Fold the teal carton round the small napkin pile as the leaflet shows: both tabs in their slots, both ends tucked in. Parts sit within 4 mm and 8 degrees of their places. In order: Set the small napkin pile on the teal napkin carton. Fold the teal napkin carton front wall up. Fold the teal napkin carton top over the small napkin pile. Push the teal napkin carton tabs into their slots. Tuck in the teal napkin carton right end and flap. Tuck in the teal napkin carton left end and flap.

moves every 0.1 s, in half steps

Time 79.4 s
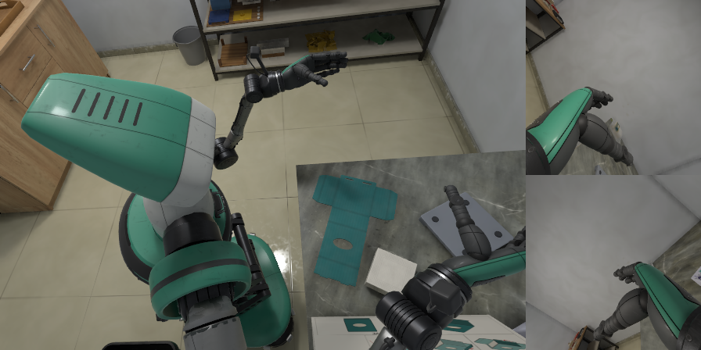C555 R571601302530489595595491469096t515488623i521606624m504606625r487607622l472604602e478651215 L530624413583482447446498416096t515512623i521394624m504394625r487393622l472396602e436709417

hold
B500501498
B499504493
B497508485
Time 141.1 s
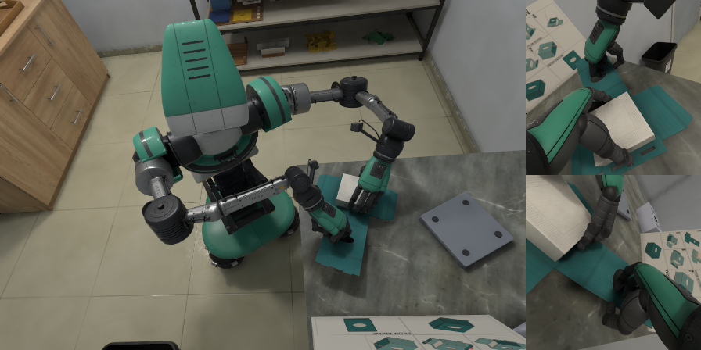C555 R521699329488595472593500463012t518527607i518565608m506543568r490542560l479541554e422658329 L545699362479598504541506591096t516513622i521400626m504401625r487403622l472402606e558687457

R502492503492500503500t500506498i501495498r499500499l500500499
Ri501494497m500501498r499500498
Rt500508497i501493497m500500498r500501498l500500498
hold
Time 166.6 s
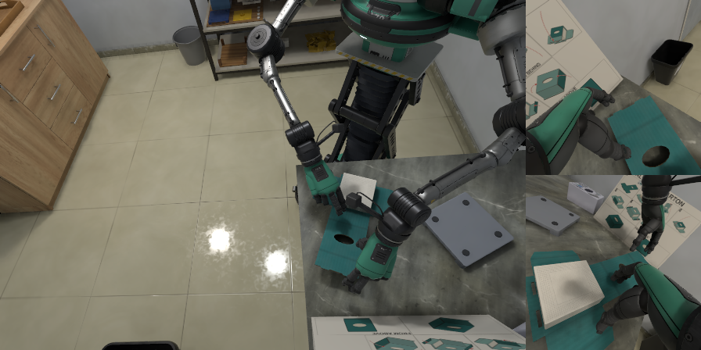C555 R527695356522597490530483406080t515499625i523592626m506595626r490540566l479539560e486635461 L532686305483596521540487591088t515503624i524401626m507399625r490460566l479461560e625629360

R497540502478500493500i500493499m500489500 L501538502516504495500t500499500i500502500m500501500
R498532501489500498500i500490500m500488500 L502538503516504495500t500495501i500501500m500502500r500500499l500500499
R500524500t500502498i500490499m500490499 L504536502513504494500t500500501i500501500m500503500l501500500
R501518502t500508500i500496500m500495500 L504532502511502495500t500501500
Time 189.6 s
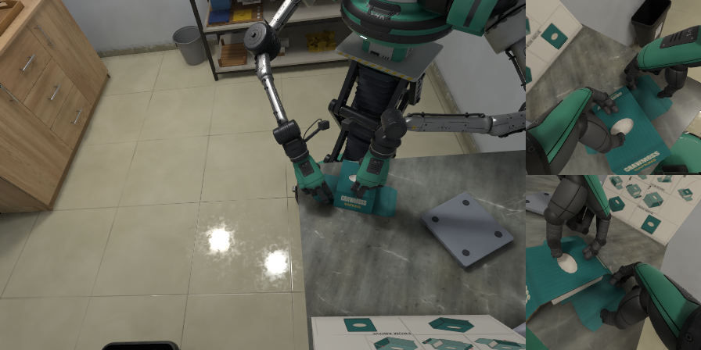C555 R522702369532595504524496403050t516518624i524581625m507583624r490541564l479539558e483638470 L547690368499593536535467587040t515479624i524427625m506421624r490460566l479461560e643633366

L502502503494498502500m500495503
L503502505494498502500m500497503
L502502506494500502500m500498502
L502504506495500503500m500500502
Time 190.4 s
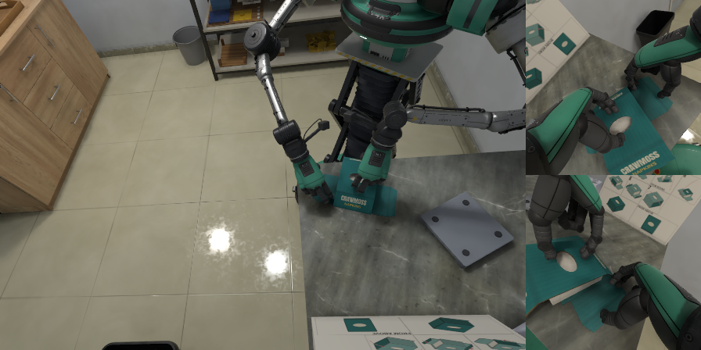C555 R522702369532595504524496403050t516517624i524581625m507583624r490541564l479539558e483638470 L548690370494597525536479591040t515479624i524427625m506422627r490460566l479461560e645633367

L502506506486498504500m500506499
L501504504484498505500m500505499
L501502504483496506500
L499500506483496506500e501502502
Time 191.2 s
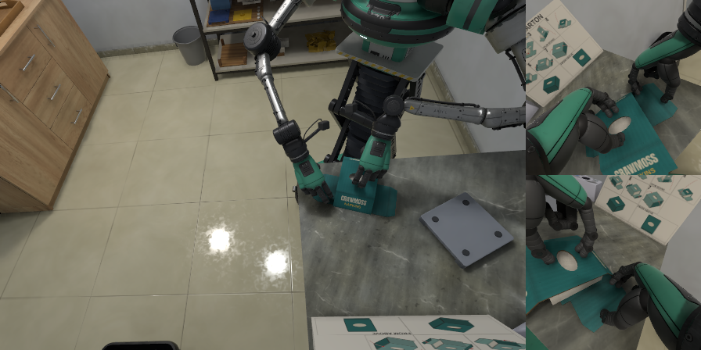C555 R522702369532595504524496403050t516517624i524581625m507583624r490541564l479539558e483638470 L548690371487599503533501594036t515479624i524427625m506428625r490460566l479461560e645635369

hold
hold
Lt500498500i500502500m500503500
L498500501t500492500i500507500m500509500
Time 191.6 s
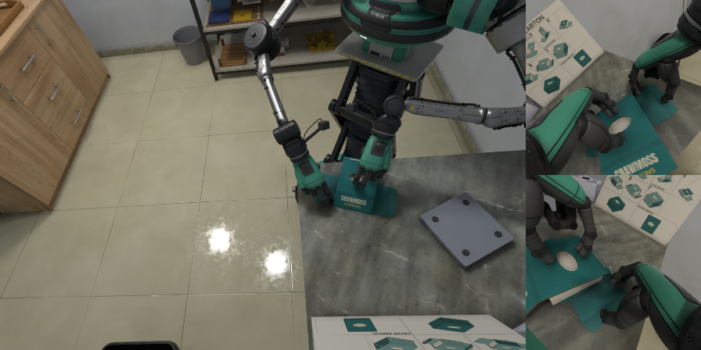C555 R522702369532595504524496403050t516517624i524581625m507583624r490541564l479539558e483638470 L548690371486599503533502594034t515478624i524428625m506429626r490460566l479461560e645635369

L499500503t500489500i500511500m500512500
L501502504t500489500i500511500m500511500
L502502503t500494500i500505500
L502502503i500505500
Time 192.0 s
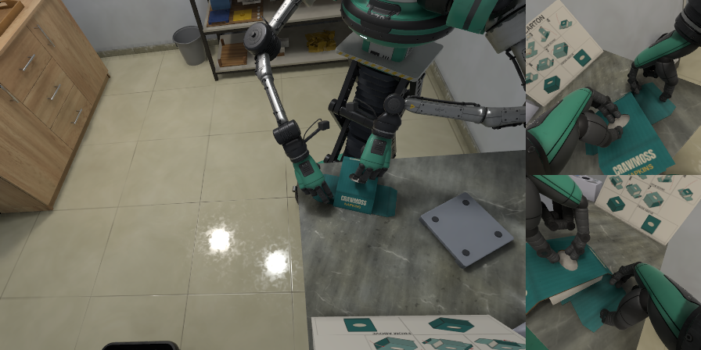C555 R522702369532595504524496403050t516517624i524581625m507583624r490541564l479539558e483638470 L549690373486599503533502594011t515467624i524439625m506442626r490460566l479461560e646635370

L502502503t500501500i499500500
L501502504t500496498i499503499m500503498r500500499l500500499
L501500504502500499500t501489496i499506498m499506497r500500497l500500497
L501500504t501483494i499509497m499509496l501500497
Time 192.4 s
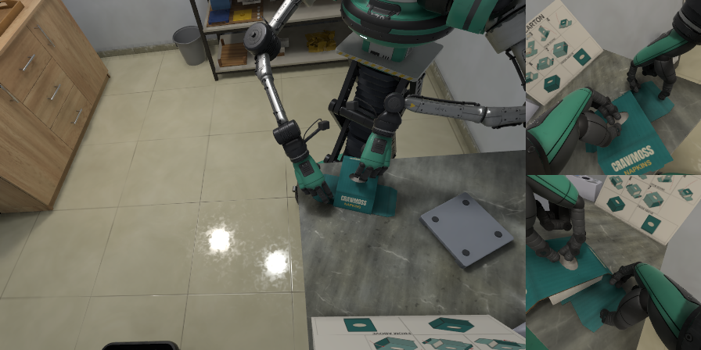C555 R522702369532595504524496403050t516517624i524581625m507583624r490541564l479539558e483638470 L549690374486599503533501594000t516459621i523444624m506446623r490460564l479461558e646636370

L502500503t501486495r500500497
L502502503t501492497r500500497l501499498
L501504502508500497500t500500501i500501500m500499501r500500497l501500498
L500504500516502495500t499510504i501496502m501495503r500500504l500501503
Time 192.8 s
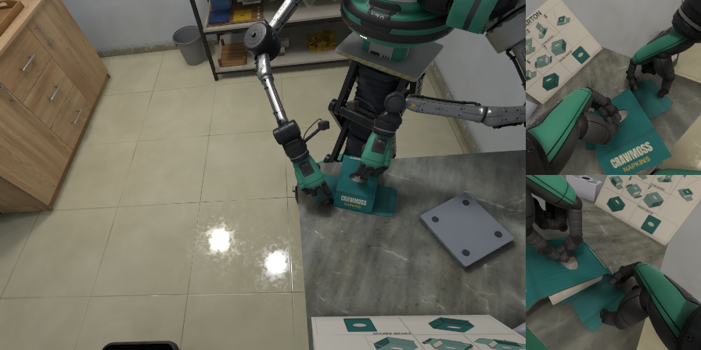C555 R522702369532595504524496403050t516517624i524581625m507583624r490541564l479539558e483638470 L550690375487599505533499594000t516455620i523445624m506448623r490460561l479460555e646635370

L498506497523504492500t499508503i500497501m501498501r500500504
L496508493528504489500t499508503i500498501m501495501l500500503
L495506492533504488500t499506502r500499501l500500501
L496506493533504488500t499506502m500497501
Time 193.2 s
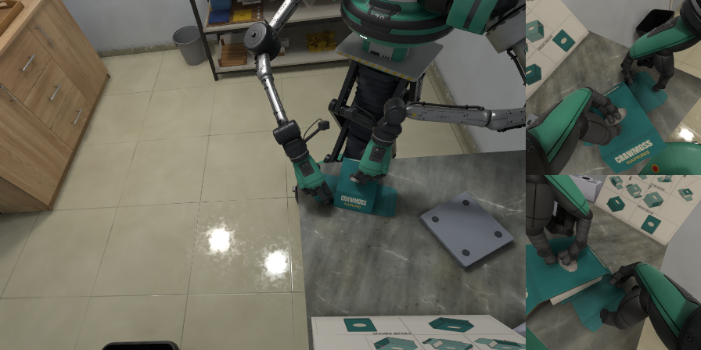C555 R522702369532595504524496403050t516517624i524581625m507583624r490541564l479539558e483638470 L550691375496596528535475590006t515464624i523442625m507442625r490460565l479461559e645633368

L497506495531504489500r500500501
L498506497525504491500
L498504497514502496500t500501500
Lt500498499
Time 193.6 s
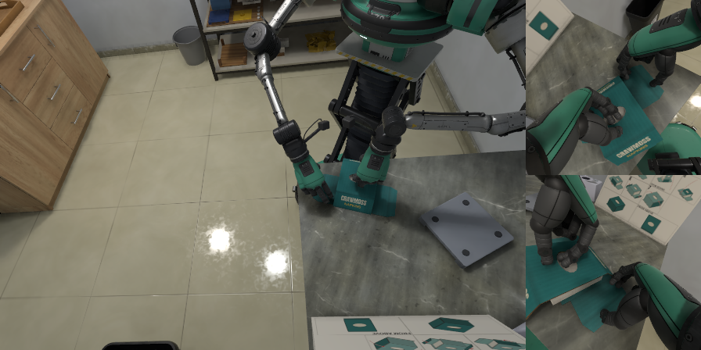C555 R522702369532595504524496403050t516517624i524581625m507583624r490541564l479539558e483638470 L549692375501591542536460585009t515467625i523442625m506444625r490460566l479461559e643633367

L499502498502500499500
hold
hold
L500502500498500501500t500503500i500497500m499494501
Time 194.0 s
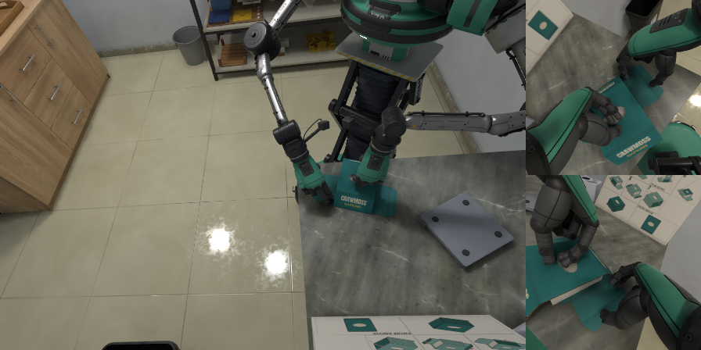C555 R522702369532595504524496403050t516517624i524581625m507583624r490541564l479539558e483638470 L549692375502591542535460584007t515465624i523442625m506444625r490460566l479461559e643633367

L502500503495500503500t500508500i500491500m499487501
L503500505494498502500t500513500i500486500m499479500
L502500503492498503500t500517500i500483500m499473500
L502502503492498503500t500518500i500483500m499469498
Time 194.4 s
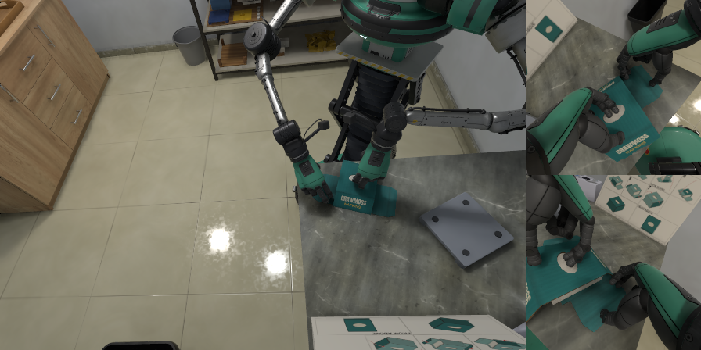C555 R522702369532595504524496403050t516518624i524581625m507583624r490541564l479539558e483638470 L550691376499593537536465587040t515480624i523426625m505425623r490460566l479461559e644633367

L502502503492498503500t500514500i500487500m499472498
L501504502492498503500i500490500m500475499
L501506502492500503500i501492500m500479500
L501508502492500503500i501494500m501482501
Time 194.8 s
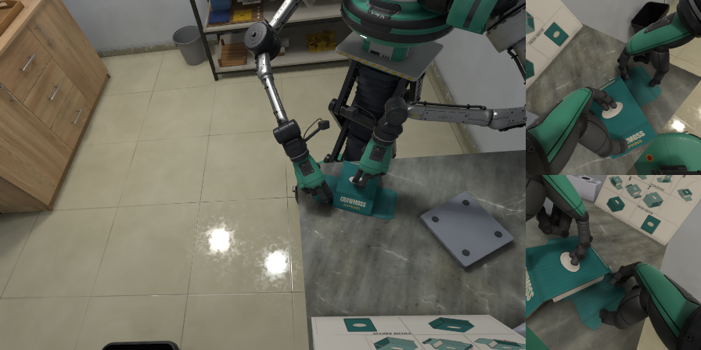C555 R522702370532595504523496403051t517517624i524581625m506583624r490541564l479539558e483638470 L551691378497595531536472589064t515491624i523414625m505410622r490460566l479461559e645633368

L501508502492498503500m501486502
L500508500491498501500m502488502
L501508502489498502500i500501500m501490503
L499508503491498504500i500503500m501492502
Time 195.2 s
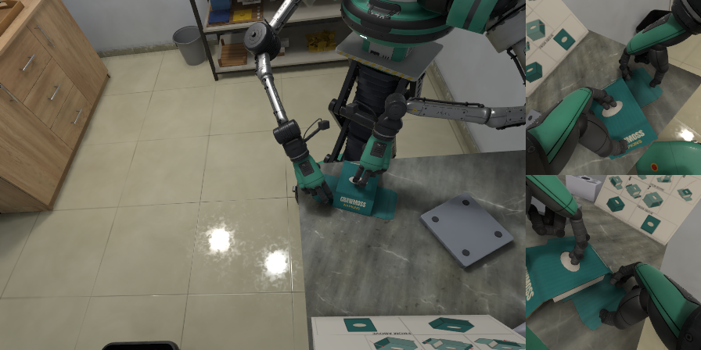C555 R522702369532595504523496403051t517517624i524581625m506583624r490541564l479539558e483638470 L551691378494597523535480592066t515491624i524412625m506408624r490460566l479461559e646634369

L501510504491500504500m501493502
L501510504491500504500i500502500m501495502
L502510506491498504500m501497502
L500510507491498504500m501499502
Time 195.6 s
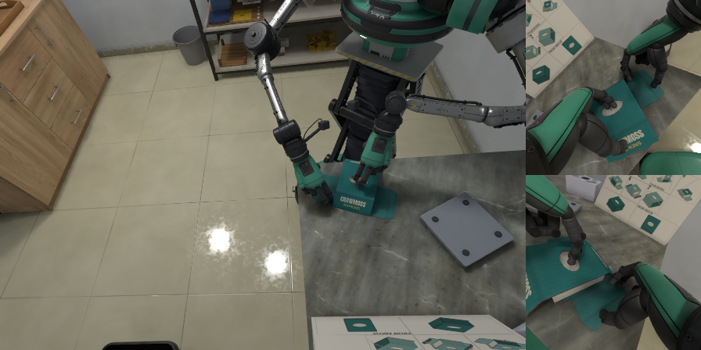C555 R522702369532595504523496403051t517517624i524581625m507583624r490541564l479539558e483638470 L551692379491598515534489593066t515491624i524415625m507407626r490460566l479461559e646636370

L501512509489498505500m500501501
L501514509486498504500m500503501
L501514509486498504500m500505501e496510505
L501512509489498505500m500507500
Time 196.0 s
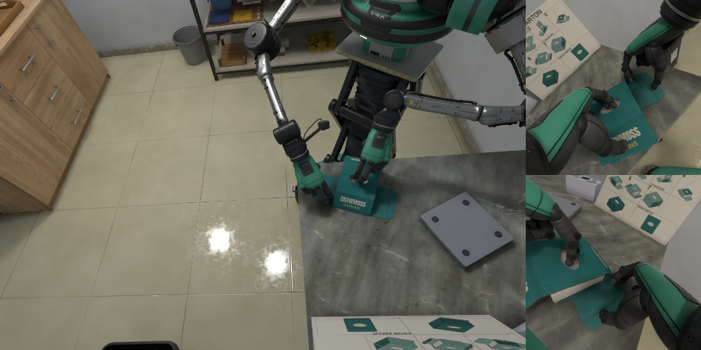C555 R522702369532595504523496403051t517516624i524581625m507583624r490541564l479539558e483638470 L552693380487599504533501594066t515491624i524415625m507407626r490460566l479461559e646638372

L501510509492500503500t500498500i500501500m499498499
L502508506497500502500t501493500i499504500m499500499r500500499l500499499
Lt501492500r500500497l500499498
L499504498t501492500i500505500m499504500l501500497
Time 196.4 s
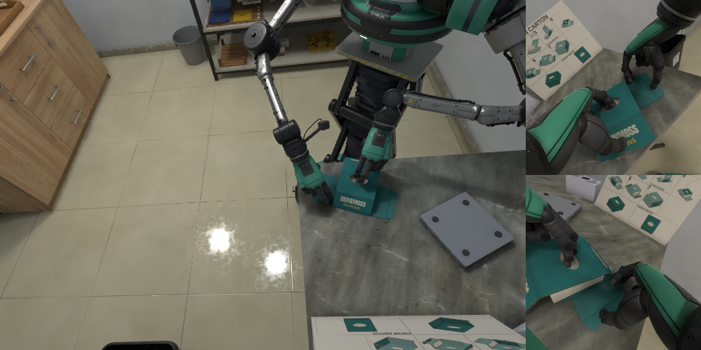C555 R522702369532595504523496403051t518516624i524581625m507583624r490541564l479539558e483638470 L552694381485599499532506594061t515487624i523416625m507407625r490460565l479461558e646639372

Lt500493500i500507500m499506500r500500497l501500498
Lt500493499i500507500r500500497l501500498
Lt499495499r500500497l500500498
Lt499498500i500505500m500503501r500500497l500500498
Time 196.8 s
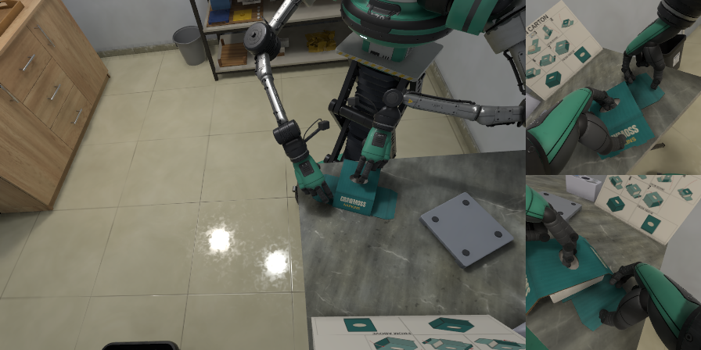C555 R522702369532595504523496403051t518516624i524581625m507582624r490541564l479539558e483638470 L552694381485599499532506594054t515483624i524418626m506410625r490460561l479461555e646639372

Lt499500500i500504500m500501500r500499498l500499498
L500504500502502499500t500498500i500505500m500503500l500499499
L499502491500504500500t500493499i500508499m500505500r499498499
L498498482497506502500t500489499i499510499m500507500r499499499l500499499
L496496476492504503500t499489498i499508499m500505500r500499498l500499498
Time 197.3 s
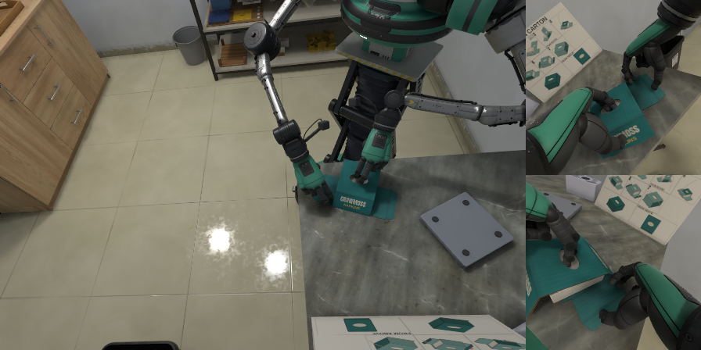C555 R522702369532595504523496403051t518516624i524581625m507582624r490541564l479539558e483638470 L551694379484599498535507594049t516483624i524422625m507415625r490459559l478459553e647638372

L492496474488502503500t499486497i499509499m500505499r500499498
L491498472486500504500t498486497i500508499m500505499r500499498
L490500471487498506500t498488498i500508499
L489502472487498506500t498490499r500499499
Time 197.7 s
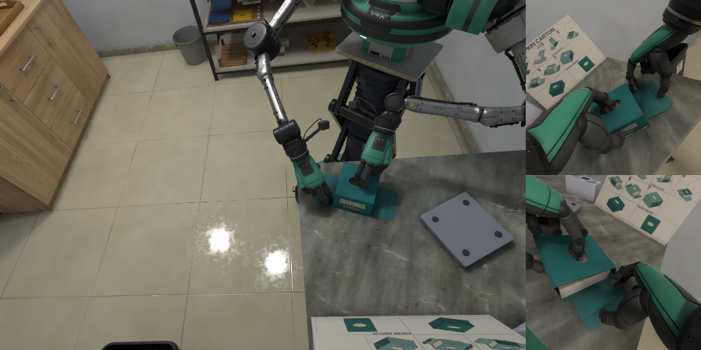C555 R522702369532595504523496403051t518517624i524581625m507583624r490541564l479539558e483638470 L550693374481598490534516593038t516477623i524427625m506421624r490458557l478459552e647638372

L491504475486498504500t498494500i500504500m500499501l500499499
L494504483491498504500t498497500i500502500m500498501
L495502489t498498500m500497501l500500501
L498502494498500501500t498499500i500501500m500497500r500501502l501501502
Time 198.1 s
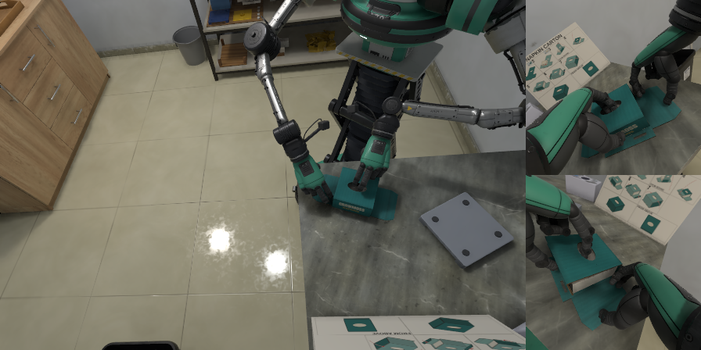C555 R522702369532595504523496403051t518516624i524581625m507583624r490541564l479539558e483638470 L548694371479596483532523592041t515479624i524426625m506419625r490457556l478458551e646639372

Lr500501503l501502503
Lt499498500i500501500m500498500r500501504l501501503
L498500497t499498499r500501503l500501503
Lr500501503
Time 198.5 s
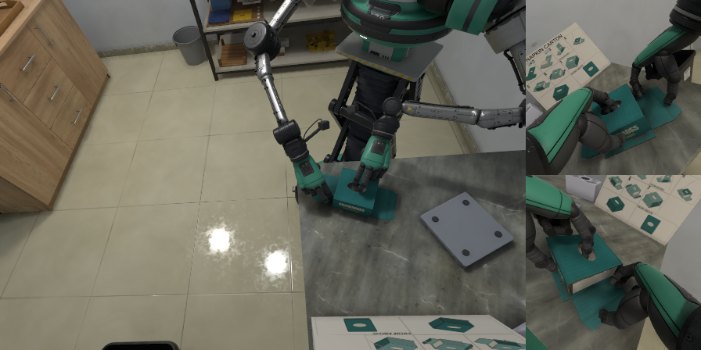C555 R522702369532595504523496403051t518516624i524581625m507583624r490541564l479539558e483638470 L548694371479596483532523592046t515482625i524426626m507417625r490458560l479460555e646639372

Li500501499l500501502
Lt499494500m500501500r500500502
Lt500489499i500504500m500503500r500500499l501500500
Lt500485497i499506499m500505499r500500497l501499498
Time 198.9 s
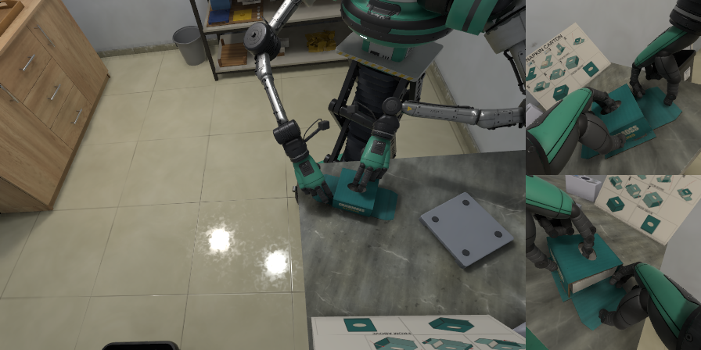C555 R522702369532595504523496403051t518516624i524581625m507583624r490541564l479539558e483638470 L548694370479596483532523592045t515481624i524425625m507418625r490459562l479461557e646639372

Lt500487497i499507499
Lt499492499i499506499m500501500r500500497l500499498
Lt499497500i500505500m500499501r500499497l500500498
Lt499498500i500503500m500499500r500500499l500500499
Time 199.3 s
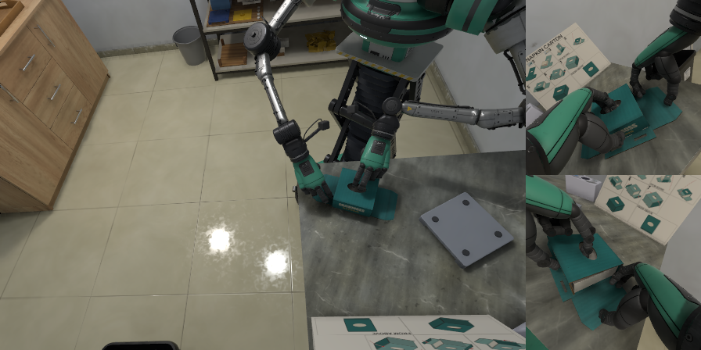C555 R522702369532595504523496403051t518516624i524581625m507583624r490541564l479539558e483638470 L548694370479596483532523592040t515478624i524425625m507420625r490459558l479459554e646639372

Lt500499500i500501500m500501500r500500501l500500501
Lt500499499i500499499m500500499
Lt500499500i500498500m500499500
Lm500500499
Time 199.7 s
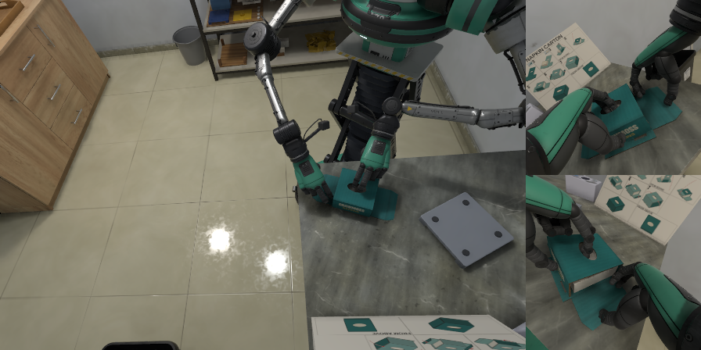C555 R522702369532595504523496403051t518516624i524581625m507583624r490541564l479539558e483638470 L548694370479596483533523592044t515481624i524423625m507420624r491459559l478459554e646639372

Lt500498500m500502500
Lt500497499m500503500
L500502500t500496499
Li500501499
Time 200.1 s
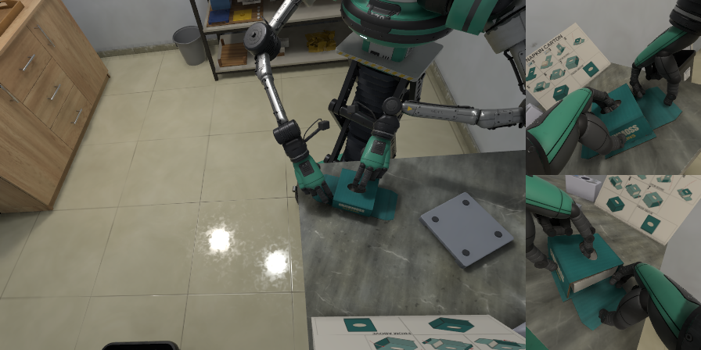C555 R522702369532595504523496403051t518516624i524581625m507583624r490541564l479539558e483638470 L548694370479596483533523592045t515482624i524422626m507422624r491459559l478459554e646639372

L501500502502502499500t500495499m500502500
L501500502
L501500502502500499500t500495499i499502500
L501500502502500499500t500494499
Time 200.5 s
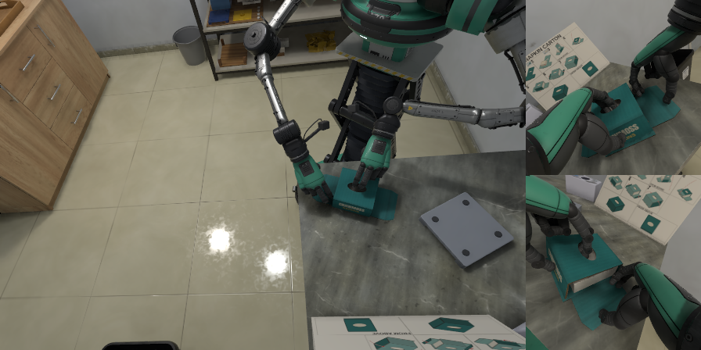C555 R522702369532595504523496403051t518516624i524581625m507583624r490541564l479539558e483638470 L549694371479597484533522592044t516481624i524422625m507422625r491459559l478459554e647639372

L501500502502502499500m500502499
L501500502i500503500m500503499
L501500502502500499500t499494499
L501500502
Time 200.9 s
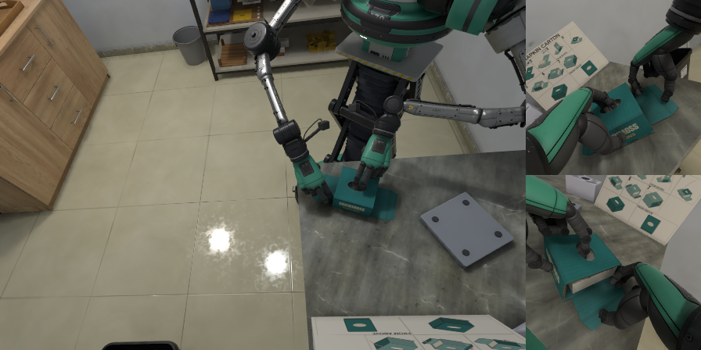C555 R522702369532595504523496403051t518516624i524581625m507583624r490541564l479539558e483638470 L549694372480597485534521592043t516480623i524422625m507423624r491459559l478459554e647638372

Li500503500
hold
Lt499493500i500504500
Lm500503500
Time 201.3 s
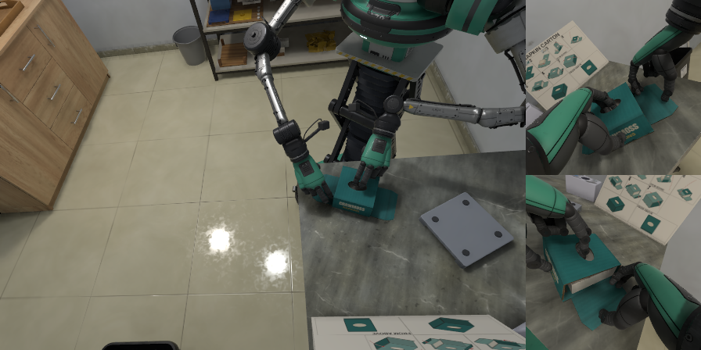C555 R522702369532595504523496403051t518516624i524581625m507583624r490541564l479539558e483638470 L549693372480597486534521592042t516480624i524423626m507423624r491459559l478459554e647638372

Lt498493499
hold
Lm499503499
Li499504499
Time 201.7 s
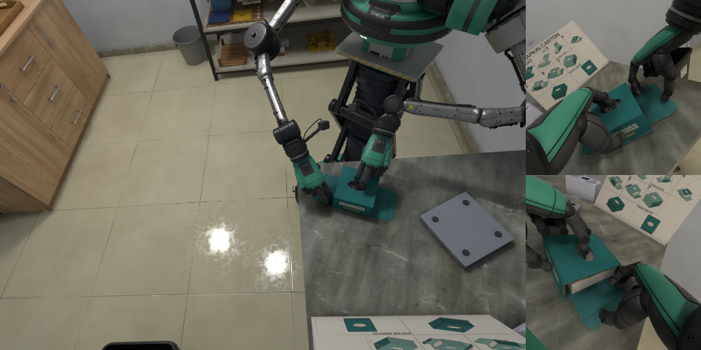C555 R522702369532595504523496403051t518516624i524581625m507583624r490541564l479539558e483638470 L549693372480597486534521592041t516479624i524423626m507423624r491459559l478459554e647638372

hold
L499504496498500501500
L498506494
L498506494497500502500
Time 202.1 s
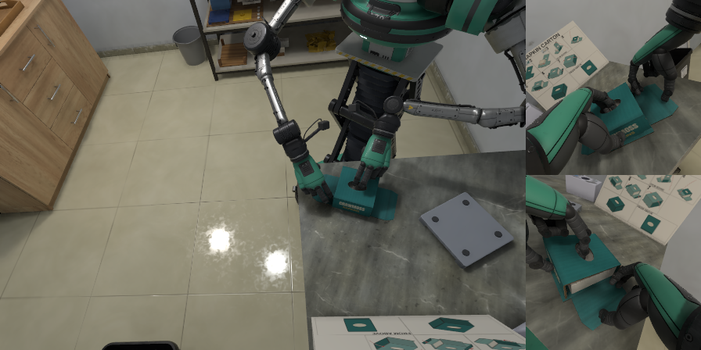C555 R522702369532595504523496403051t518516624i524581625m507583624r490541564l479539558e483638470 L549694372479597485534521592040t516479624i523424625m506424624r491459559l478459554e647639373

L498506494496500501500i500502500
L499506496494500502500m501501500
L498504497492500503500
L499504498491502504500
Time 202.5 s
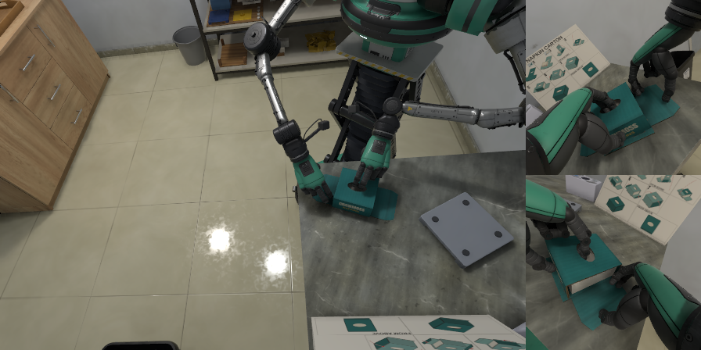C555 R522702369532595504523496403051t518516624i524581625m507583624r490541564l479539558e483638470 L549695372478596482534525591040t516479624i523424625m506425624r491459559l478459554e647640373

L499504498491502504500i500502500
L499504498491500504500t498494499m500501500
L499506498492500503500
L499506498492500503500
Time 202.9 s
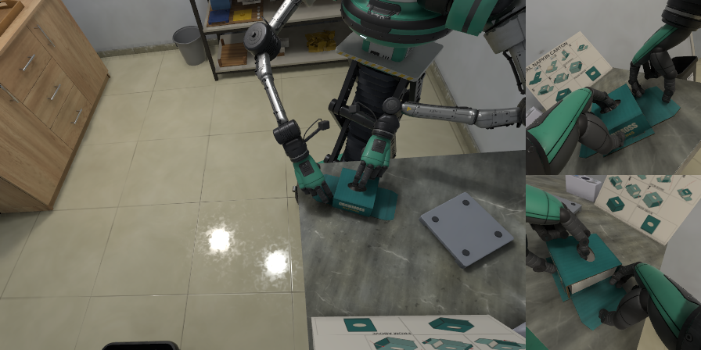C555 R522702369532595504523496403051t518516624i524581625m507583624r490541564l479539558e483638470 L549695372476594475533532589040t515478623i523423625m507424625r491459559l478459554e647641374

L501506497491500504500i501503499m500501499
L499506496491500504500
L498504497492500503500
Li500503500
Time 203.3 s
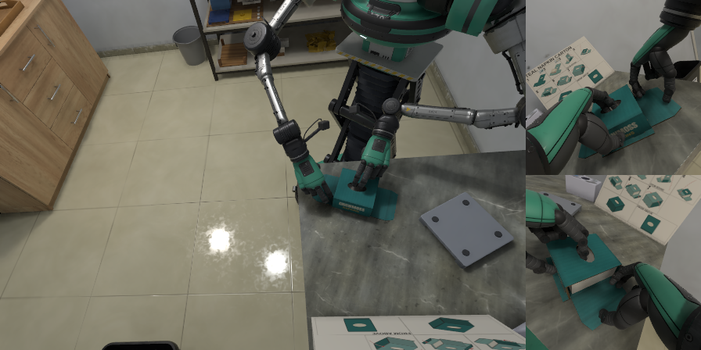C555 R522702369532595504523496403051t518517624i524581625m506583624r490541564l479539558e483638470 L549696372473592470532538587041t515479623i524423625m507423624r491459559l478459554e647642375

hold
L498502497498500501500i499504500
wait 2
R500514507t497501500i500494500m500494501 Lt499497499i500502499m500500499
R497504507t497505500i500492500m500492501r500500499l500500499 L498500494i500501499m500499499
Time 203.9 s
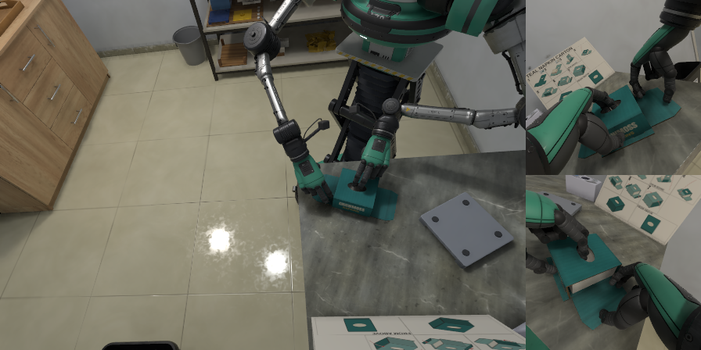C555 R522702370532595504523496403050t518516624i524580625m506583624r490541564l479539558e483638470 L549696372473591469532539587042t515479623i524423625m507422624r491459559l478459554e647642375

R490488507t498510498i500491499m500489500r500500497l500500498 L499496496t499498500
R479472504502498499500t500511498i500494499m499491499l501500497 L499490498i500501500m499499500
R476464504494492499500t500510498i500494499m499493499r500500497 L499476503t501499501i500500501e499492491
R479468509489486498500t500507499i500495500m500495500r500500497l501501498 L501464504t501499500e500488488
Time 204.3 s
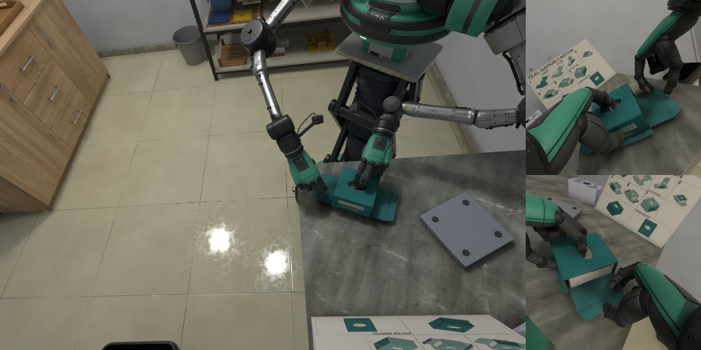C555 R517696371532595504527494404026t516529622i524569624m506570624r490541561l479539555e480636473 L549693371473591469532539586043t514479624i524421625m506421624r491459559l478459554e647641374

R486482507492490498500t499494502i500503501m500502502r500500499l500500499 L499472503t501500500
Ri500503501m500502501r500500503l500500503 Lt501500500
Ri500503501m500502501l500499503 Lt501500500i499500500m501500500
R500500500l500499503
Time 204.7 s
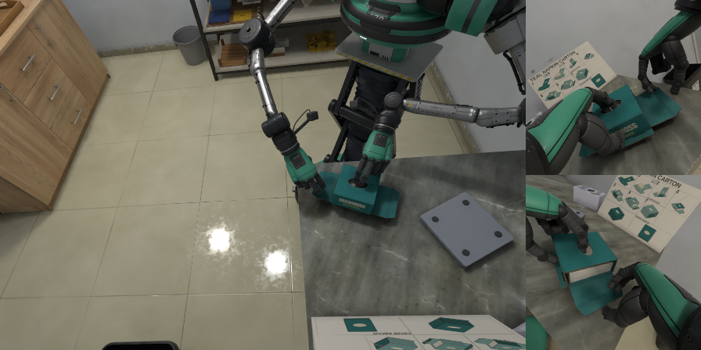C555 R516695371532595502530492405034t515523624i524572626m506572625r490541563l479539557e479636474 L549690371473591469532539586044t515480624i523421626m506420624r491459559l478459554e647640374

Rr500500502l500500502 Lt501501499i500500499
Rr500500502 Li500500499
Rr500500502 Lt501500500
R501492497498500501500l500500501 Lt501500500i500499500
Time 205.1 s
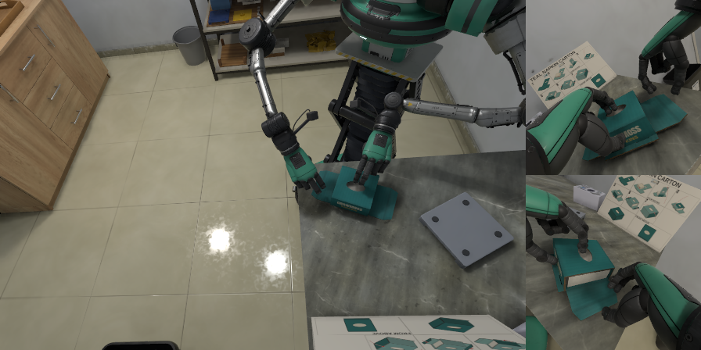C555 R516695372532595502530492405035t515522625i524572626m506572625r490541565l479539559e479636474 L549690371473591469532539586046t516481623i523421625m507420624r491459559l478459554e647640374

R501482494497500499500 Lr500500501
R499480498489494498500 L502488499502500499500t500504501m500500501r500500502l500500502
R497484507481482496500 L499472496505500497500t499505501i500499500m500499501
R499488513476476496500 L494474483513502494500r500500502
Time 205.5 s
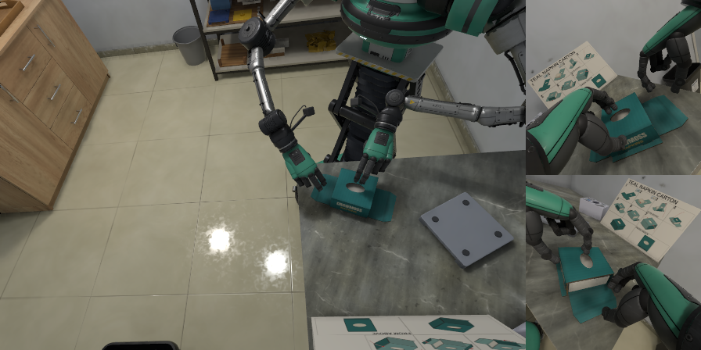C555 R516691372534594495538482409035t515522625i524572626m506572625r490541566l478539560e479637476 L549687371474592472533536587050t516485624i523420625m507420625r491459561l478459556e647639373

R496486512475474495500 L489488469522502490500r499500502l500500502
R496488512475474495500 L488498460530502488500t499501500
R496488512476474496500 L487502458532502486500t500501500r500500502
R498488511476472496500 L489502464528502489500t500501500r500500502
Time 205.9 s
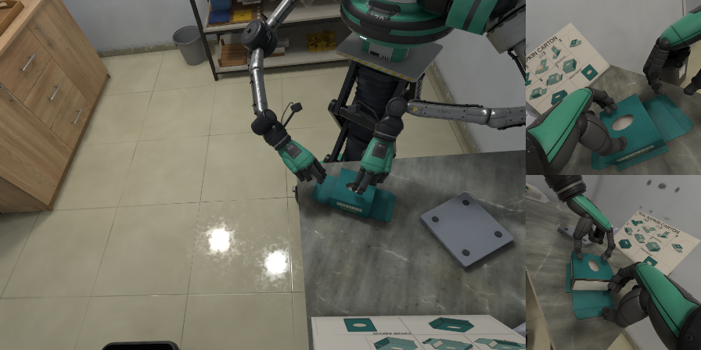C555 R515688374538591485554465423035t515522625i524572626m506572625r490541566l478539560e480641480 L546687363482598492537514592052t515486624i523420625m507420625r490459564l478460558e647634369

R498488511475472495500 L491502472521502491500l500501501
R496488512475474495500 L495502484513502494500r500500502
R494488513475474498500 Lr500501501l501501501
R496488512475474498500 Lr500501501
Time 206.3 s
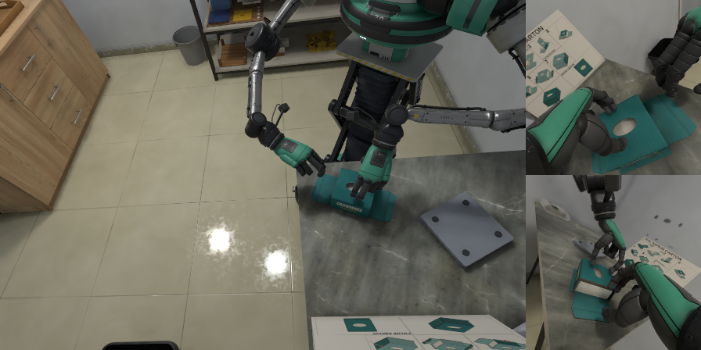C555 R515685376544586477566451443035t515522625i524572626m506572625r490541566l478539560e483644481 L545687361486599501538505592052t515487624i523420625m507420625r490459566l478461559e646632367

R498488511476474496500
R498490508481478496500
R497492507486484497500
hold
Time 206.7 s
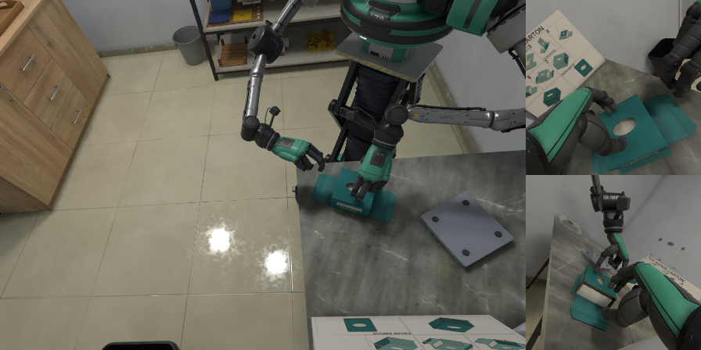C555 R514683378550582472572443460035t515522625i524572626m506572625r490541566l478539560e485646479 L545687361486599500538505592052t515487624i523420625m507420625r490460566l479461559e646632367

hold
R500500500500498500500
hold
hold
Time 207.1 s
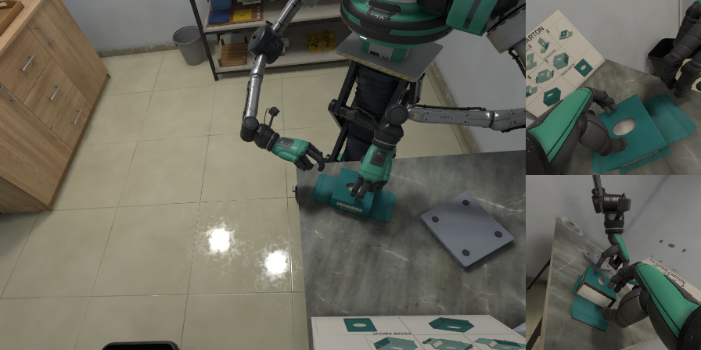C555 R514683378551582473572443461035t515522625i524572626m506572625r490541566l478539560e485645478 L545687361486599500538505592052t515487624i523420625m507420625r490460566l479461559e646632367

L501498502
hold
hold
hold
Lt500503500i501495500m499498500
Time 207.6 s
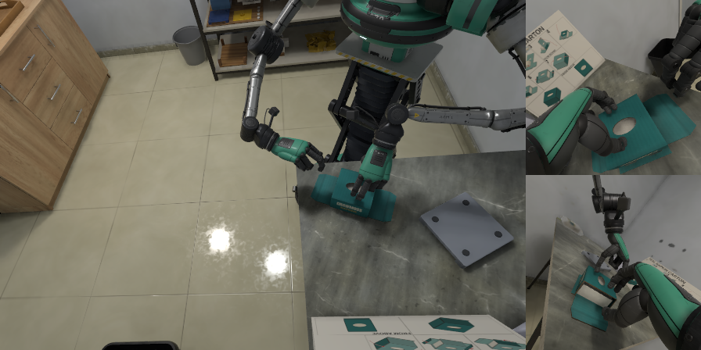C555 R514683378550582473572443461035t515522625i524572626m506572625r490541566l478539560e485645478 L546687361486599500538505592053t515487624i523419625m507419625r490460566l479461559e646632367

Lt500517500i500480497m499488499r500501506l500501503
Lt499533495i499465491m499471495r498485535l500498521
Lt500541485i497465487m498463489r496446548l496473543
Lt501532482i498472486m498467487r496420532l490433534
